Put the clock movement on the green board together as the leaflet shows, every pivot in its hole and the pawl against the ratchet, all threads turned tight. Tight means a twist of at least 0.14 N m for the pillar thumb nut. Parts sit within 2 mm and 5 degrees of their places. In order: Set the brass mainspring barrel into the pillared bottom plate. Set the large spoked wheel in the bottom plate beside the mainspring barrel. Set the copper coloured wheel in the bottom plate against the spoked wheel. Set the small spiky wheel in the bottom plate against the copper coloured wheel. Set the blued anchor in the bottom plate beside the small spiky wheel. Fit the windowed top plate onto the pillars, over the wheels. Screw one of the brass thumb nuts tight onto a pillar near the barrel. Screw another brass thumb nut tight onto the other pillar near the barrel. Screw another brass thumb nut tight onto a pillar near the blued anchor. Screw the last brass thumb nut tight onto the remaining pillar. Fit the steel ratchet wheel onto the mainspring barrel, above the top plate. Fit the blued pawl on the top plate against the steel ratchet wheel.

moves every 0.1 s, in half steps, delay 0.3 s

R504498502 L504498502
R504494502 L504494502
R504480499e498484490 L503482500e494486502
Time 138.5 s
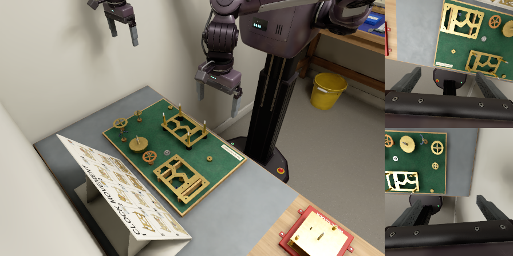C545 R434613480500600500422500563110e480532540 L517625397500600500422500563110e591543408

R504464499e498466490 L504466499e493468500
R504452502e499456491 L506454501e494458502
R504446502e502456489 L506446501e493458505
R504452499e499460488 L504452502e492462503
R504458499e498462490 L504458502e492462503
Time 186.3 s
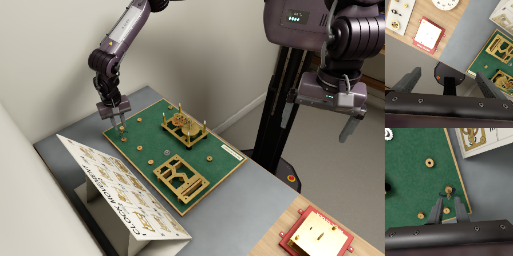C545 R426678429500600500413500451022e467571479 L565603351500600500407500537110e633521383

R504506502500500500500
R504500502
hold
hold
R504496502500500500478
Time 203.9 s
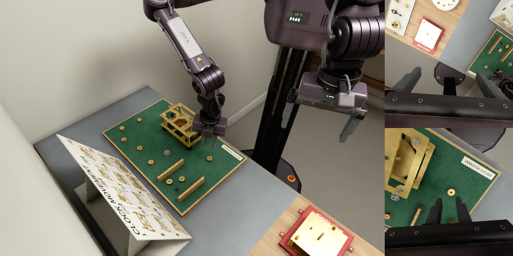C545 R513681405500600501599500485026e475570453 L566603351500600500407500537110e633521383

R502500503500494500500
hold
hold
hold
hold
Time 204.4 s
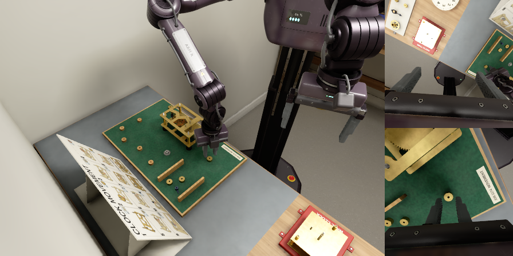C545 R514689404500600501596500527026e478571448 L565603351500600500407500537110e633521383

R500506500
R500514500
R501522502
R503530500
R503528500e506530501
R503516500e502526506
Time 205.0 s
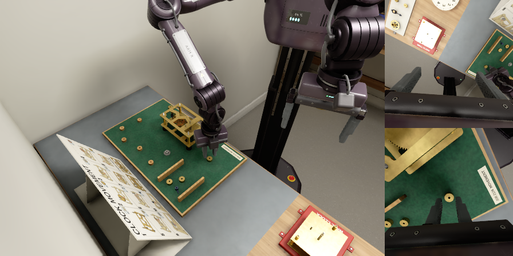C545 R514690404500600500596500526026e478572447 L565603351500600500407500537110e633521383

R500508503
R501500502
hold
hold
hold
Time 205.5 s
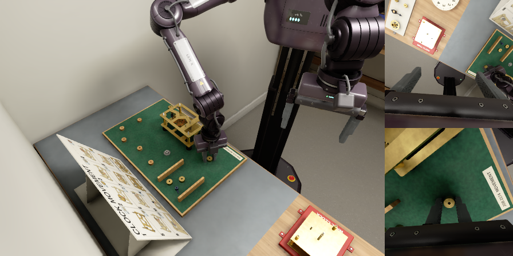C545 R513697404500600500596500526026e479578448 L565603351500600500407500537110e633521383

R501498502498500501474
hold
hold
hold
hold
hold
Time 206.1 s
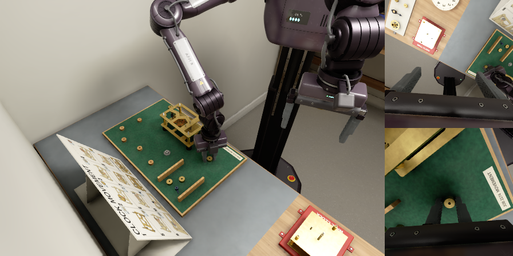C545 R513697404500600500596500526026e479578448 L565603351500600500407500537110e633521383

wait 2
R503488500500486500500
R504468502500460500500
R501446509500440500500
R500428517500434500500e482462523
R498422533500436500500e474460540
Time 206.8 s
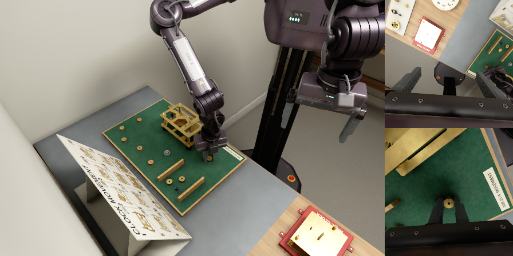C545 R514696404500600500595500531020e479577448 L565603351500600500407500537110e633521383

R495426552500436500500e475460549
R494440568501436502500e474466557
R492458579501436502500e474488574
R491474582502434499500
R492486576502434499500e482502576
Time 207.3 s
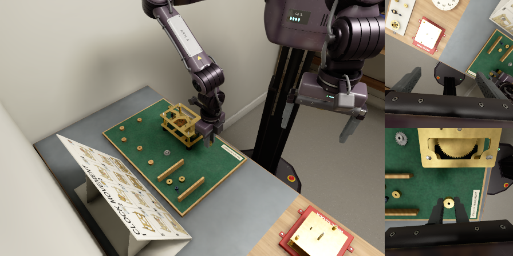C545 R513678411500600499561501580020e473565457 L565603351500600500407500537110e633521383

R493494561501436502500e490508558
R496498544501436502500e493506542
R500498524500450500500e500504524
R502500510500476500500e499498506
hold
